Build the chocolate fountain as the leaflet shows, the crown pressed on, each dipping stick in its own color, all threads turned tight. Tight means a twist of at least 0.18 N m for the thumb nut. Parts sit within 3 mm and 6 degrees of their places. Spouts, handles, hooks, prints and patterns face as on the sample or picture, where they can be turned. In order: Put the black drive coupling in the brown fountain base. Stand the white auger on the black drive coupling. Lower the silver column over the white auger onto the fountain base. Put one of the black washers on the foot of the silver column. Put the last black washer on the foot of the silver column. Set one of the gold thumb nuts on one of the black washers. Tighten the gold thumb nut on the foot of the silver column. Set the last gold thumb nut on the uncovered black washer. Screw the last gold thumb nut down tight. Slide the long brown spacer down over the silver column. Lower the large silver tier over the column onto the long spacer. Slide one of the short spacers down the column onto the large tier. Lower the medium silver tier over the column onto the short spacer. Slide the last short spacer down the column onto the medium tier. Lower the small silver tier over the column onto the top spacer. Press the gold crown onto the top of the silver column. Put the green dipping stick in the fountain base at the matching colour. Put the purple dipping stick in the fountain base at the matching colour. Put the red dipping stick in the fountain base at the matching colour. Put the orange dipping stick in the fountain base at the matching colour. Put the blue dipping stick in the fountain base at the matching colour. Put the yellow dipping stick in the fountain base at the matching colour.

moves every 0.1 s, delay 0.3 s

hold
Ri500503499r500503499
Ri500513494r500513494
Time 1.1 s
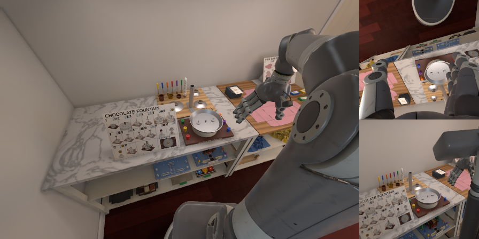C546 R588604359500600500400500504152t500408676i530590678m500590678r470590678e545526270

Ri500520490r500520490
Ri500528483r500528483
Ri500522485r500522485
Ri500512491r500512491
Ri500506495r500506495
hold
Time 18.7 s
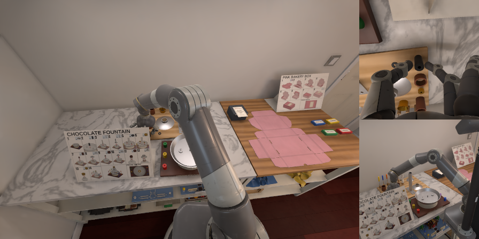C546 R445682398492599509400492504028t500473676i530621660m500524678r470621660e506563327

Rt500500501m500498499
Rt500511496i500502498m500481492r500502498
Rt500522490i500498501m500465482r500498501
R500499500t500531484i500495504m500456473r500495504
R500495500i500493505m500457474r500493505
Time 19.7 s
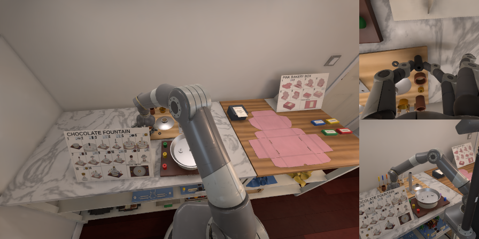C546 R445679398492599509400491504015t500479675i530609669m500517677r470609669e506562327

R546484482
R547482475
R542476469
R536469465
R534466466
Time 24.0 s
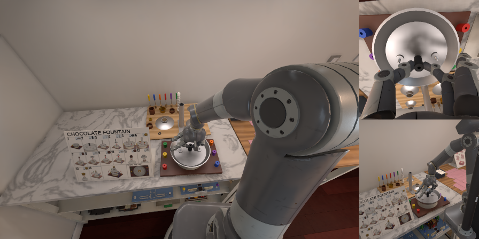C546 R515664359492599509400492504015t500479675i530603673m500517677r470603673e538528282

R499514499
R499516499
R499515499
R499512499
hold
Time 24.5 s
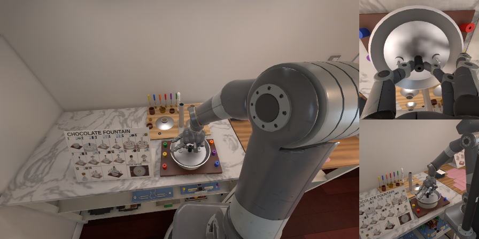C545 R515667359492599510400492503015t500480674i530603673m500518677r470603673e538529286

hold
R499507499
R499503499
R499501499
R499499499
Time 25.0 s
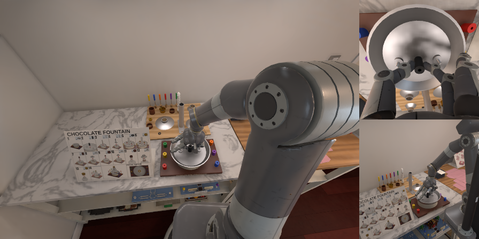C545 R515668359492599510400492503015t500480674i530603673m500518677r470603673e538529286

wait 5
Rt500515494i500503498m500475489r500503498
Rt500499500i500501500m500499500r500501500
Rt500499500m500501500
Rt500498500m500502500
R500500500500501500500t500497500i500501500m500503500r500501500
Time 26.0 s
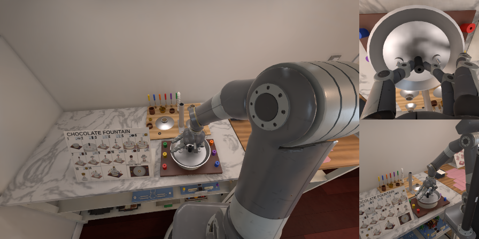C546 R515668358492599509400492504015t500479674i530603674m500517677r470603674e538529285

R500499500t500492500i500506496m500510500r500506496
R500497500t500489501i500512492m500510500r500512492
R501494499500499500500t500493501i500515489r500515489
R501488499t500498501
R501482499i500506495r500507495
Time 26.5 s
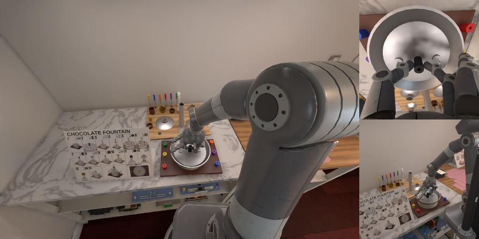C546 R515668358492599509400492504025t500474675i530605672m500522678r470605672e538529285

R501473501i500505495r500505495
R501464504i500505496r500506495
R500456512501499500500i500504496
R499452520501497500500
R499452528502496500500i500505496r500501499
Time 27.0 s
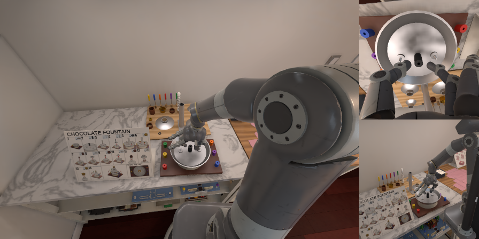C546 R515659358492599510400492503039t500468676i530616664m500530678r470619662e538527278

R498455533503495500500i500508493
R497458537503494500500i500509492
R496462541504493501500i500505496
R495467546505492501500i500504496
R495473549505492500500i500502498
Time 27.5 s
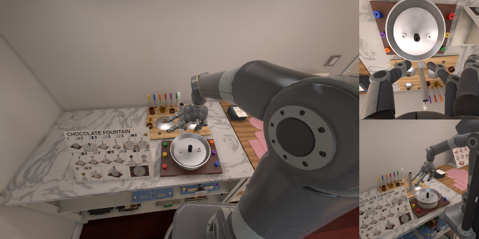C546 R514633370491599513400492497039t500468676i530620662m500530678r470624657e538526272

R494482553506491500500
R494491556506491500500
R494502556506491500500
R493512555507491500500
R493521552507492500500
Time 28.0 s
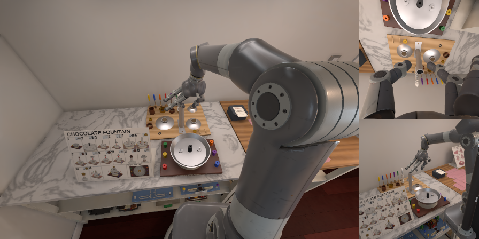C546 R512616396488597519402492481039t500468676i530624657m500530678r470625657e539529287

R494528549507492500500
R494535546507492499500
R494540542506493499500
R494543537505495500500
R495544533505496500500
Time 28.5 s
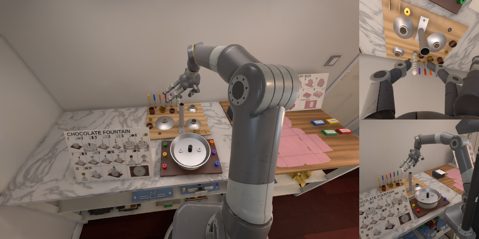C546 R508623425485595527407495464039t500468676i530625657m500530678r470625657e541541312

R495540527504497500500
R495534520503498500500
R496526514
R497518510
R497512509
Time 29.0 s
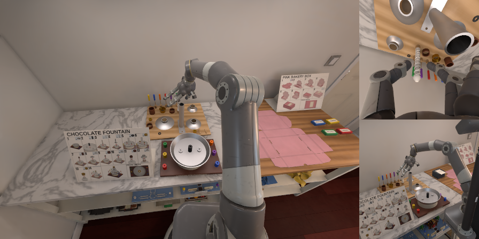C546 R505645445483593532411499455039t500468676i530625657m500530678r470625657e540557330

R497509507
R498506505
R499504502
R499501501
hold
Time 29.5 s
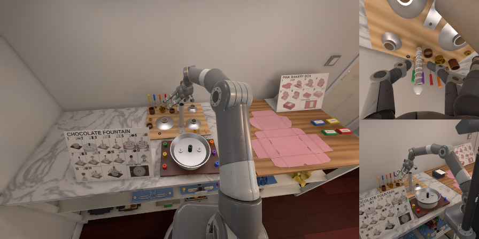C546 R503655451483593533411500454039t500468676i530625657m500530678r470625657e539564336

hold
hold
hold
R498503503
R496506507
R494510512501499500500
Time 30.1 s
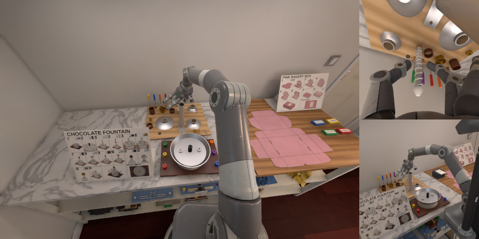C546 R503656452483593533411500455039t500468676i530625657m500530678r470625657e538565337

R492512514
R493510512500500500500
R496507509
R497505506
R498503504
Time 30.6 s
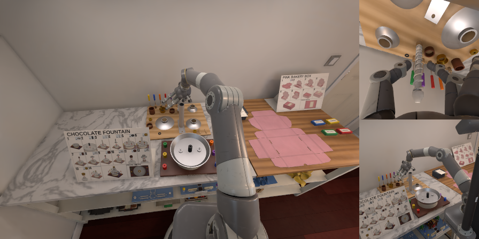C546 R500660457482593534411500454039t500468676i530625657m500530678r470625657e536571341

R499502502
R500501501
hold
hold
hold
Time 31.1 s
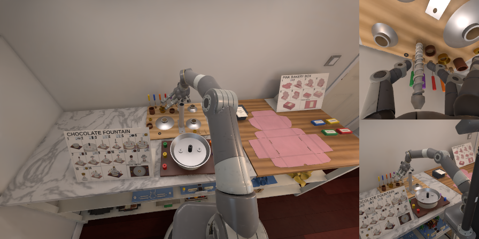C546 R498663460483593533411500454039t500468676i530625657m500530678r470625657e534576344

R500500500t500506500m500495500
hold
Rm500495500
Rt500506500m500495500
Rt500505500m500495500
Rt500505500m500495500
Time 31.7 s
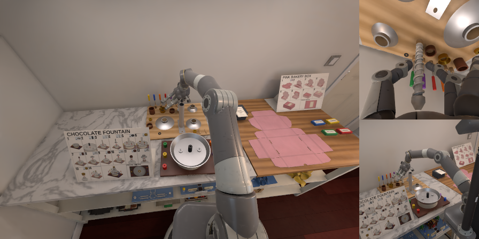C546 R498663460483593534411500454030t500473676i530625657m500526678r470625657e534576344

Rt500502500m500495500
Rt500504498i500499501m500494498r500499501
Rt500508497i500493506m500488495r500494505
Rt500512495m500483493r500493506
R500498500i500492506r500492506
R500494500t500512496i500492506m500483494r500492506
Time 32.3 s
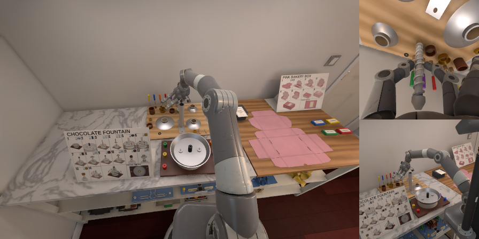C546 R498663460483593534411500454021t500477676i530624657m500521679r470624657e534576344

R500488500i500492506r500492506
R500482500i500492505r500492505
R501473500i500492505r500492505
R504464501500501500500i500492505r500492505
R508456498499503500500i500492505r500492505
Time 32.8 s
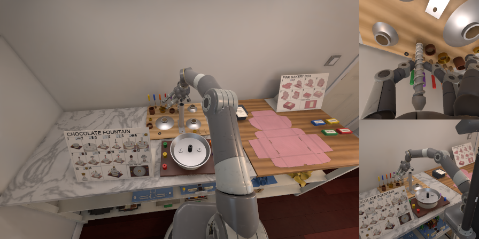C546 R498660460483593534411500454019t500478675i530613666m500520678r470613666e534576343

R511450492499505500500i500492504r500492505
R514449482499508499500
R516452472498511499500
R516458463497513500500i500496501r500499500
R516466457497515500500
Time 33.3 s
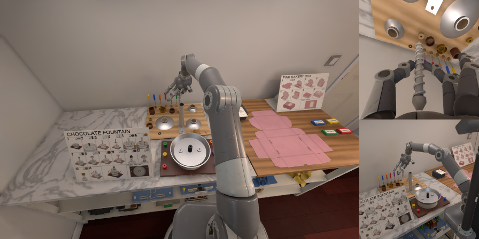C546 R501639459484593534409500458019t500478676i530601674m500521678r470601674e534569339

R516472452498517499500
R514477447498518499500r500498501
R511483444498519499500
R509489443498520499500
R506494442498520499500
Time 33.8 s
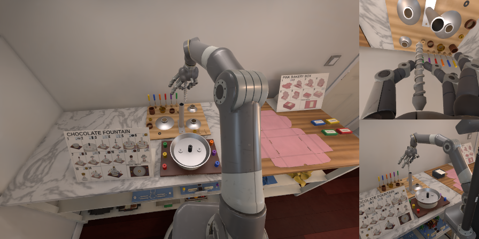C546 R510618438493594535401499483019t500478676i530594676m500521678r470598675e535546318

R505498442499519499500
R503502441500518499500
R501507441500518498500
R498511442500516499500
R497514443500514499500
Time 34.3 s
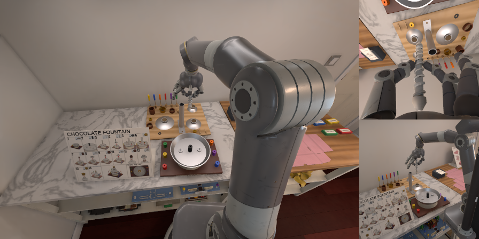C546 R515612407507594534402500520019t500478676i530594676m500521678r470596676e534530289

R498516444500513499500
R497519446501510499500
R497522452500507499500
R498523463499504500500
R499523477499502500500
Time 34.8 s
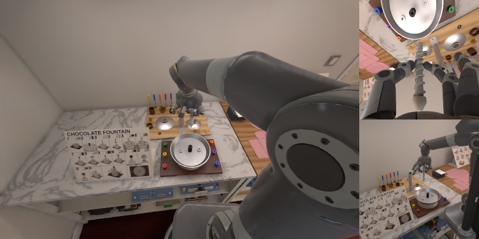C546 R515617375518593533412500547019t500478676i530594676m500521678r470596676e537525264

R499520490
R499516497
R499512499
R500508500
R500504500
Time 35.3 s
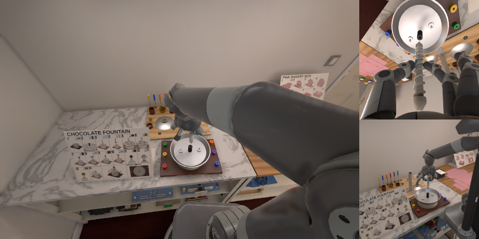C546 R514629358521592532416500554019t500478676i530594676m500521678r470596676e538525254

R500502500
hold
hold
hold
hold
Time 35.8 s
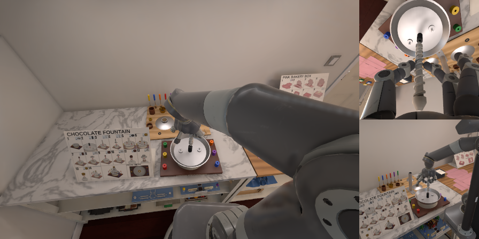C546 R514634358521592532416501554019t500478676i530594676m500521678r470596676e538525256

hold
R501500500501500501500
R501502500501500502500
R501503499
R501504499500500501500
R500506500
R500506500
R500505500
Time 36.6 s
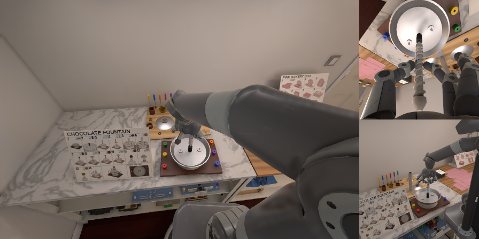C546 R514635358519593533416499554019t500478675i530594676m500521678r470596676e538525256

R500504500
hold
hold
hold
R500503500
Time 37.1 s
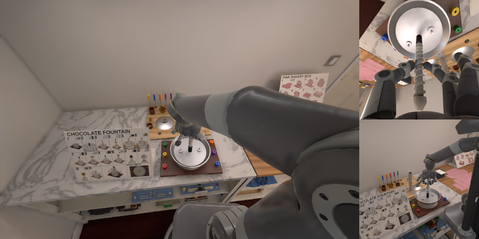C546 R514638358519593533416498554019t500478675i530594676m500521678r470596676e538525257

R500506500
R500507500
R500507500
R500506499
R500504500
R500501500
